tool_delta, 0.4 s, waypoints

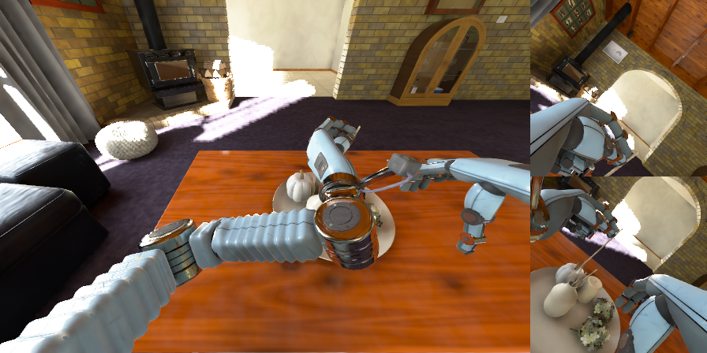R 300 244 207, 0 100 0, 0 0 100, 108, tips 16 23 126, 25 155 127, 7 155 127, -11 156 122, -28 156 103. L 186 173 359, 86 10 50, 48 16 -86, 0, tips 15 -88 123, 25 -93 126, 5 -94 126, -10 -65 58, -22 -62 51. Camera 526, 0 63 78, 100 0 0

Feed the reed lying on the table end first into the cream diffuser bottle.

R500500500m500500500r500500500 L501501506500500500500t503486493i498509497m500509496r500500500l501500500
